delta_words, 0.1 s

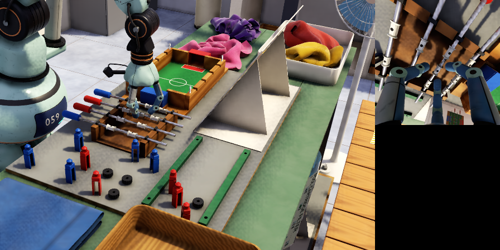R -92 650 1144, -1 100 0, 42 0 91, 38, tips 0 -27 146, 23 13 147, -23 13 147. Base. Camera 726, 3 52 85, 100 -6 0

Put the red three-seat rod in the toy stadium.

R down 8 tipaway 0 open 1t500500500i500500500m500500500 B500500500
